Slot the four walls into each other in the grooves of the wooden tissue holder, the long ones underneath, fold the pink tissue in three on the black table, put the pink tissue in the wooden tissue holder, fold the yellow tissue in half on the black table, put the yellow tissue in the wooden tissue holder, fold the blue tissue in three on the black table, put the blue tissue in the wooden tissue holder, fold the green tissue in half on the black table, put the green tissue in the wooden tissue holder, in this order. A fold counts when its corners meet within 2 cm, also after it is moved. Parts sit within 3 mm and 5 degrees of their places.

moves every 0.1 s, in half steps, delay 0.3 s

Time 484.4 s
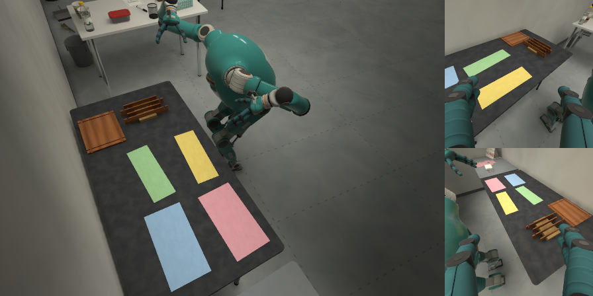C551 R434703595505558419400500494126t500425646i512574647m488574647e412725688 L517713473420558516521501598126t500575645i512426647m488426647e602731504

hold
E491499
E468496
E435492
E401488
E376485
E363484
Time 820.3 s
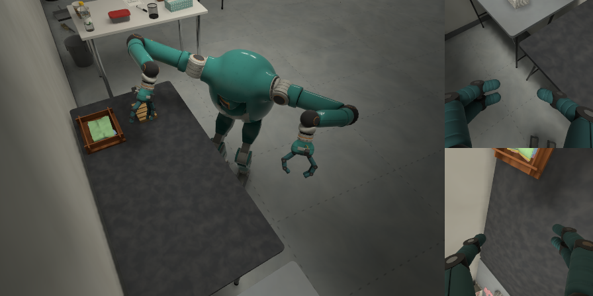C551 R412736478477584452536554576110t500436646i512563647m488562647e392695574 L582738408489582443402500519056t500537634i512464636m488464636e648717477

R499500502500500500500
hold
hold
hold
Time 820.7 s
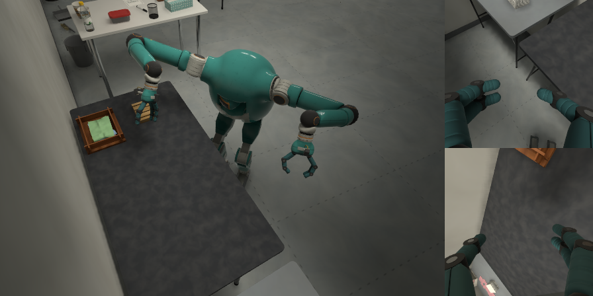C551 R415735477479584449532555577110t500436646i512563647m488562647e392694572 L582738408489582443402500519056t500537634i512464636m488464636e648717477

hold
hold
hold
hold
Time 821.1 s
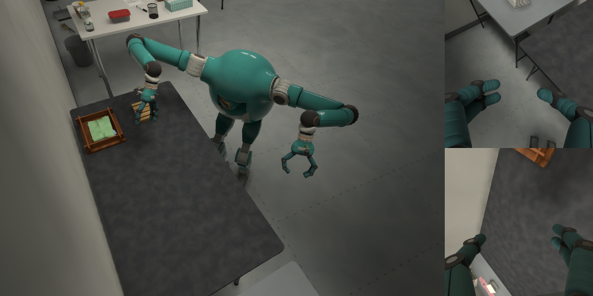C551 R415735477479584450532555577110t500436646i512563647m488562647e392694573 L582738408489582443402500519056t500537634i512464636m488464636e648717477

hold
hold
hold
hold
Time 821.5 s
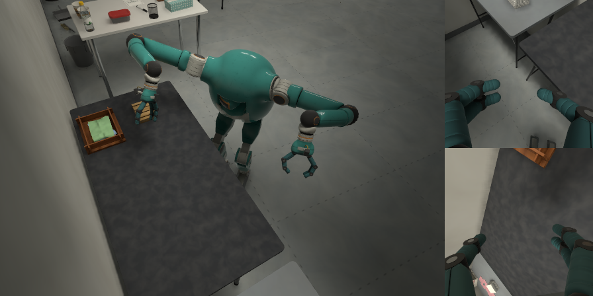C551 R415735477479584450532555577110t500436646i512563647m488562647e392694573 L582738408489582443402500519056t500537634i512464636m488464636e648717477

done
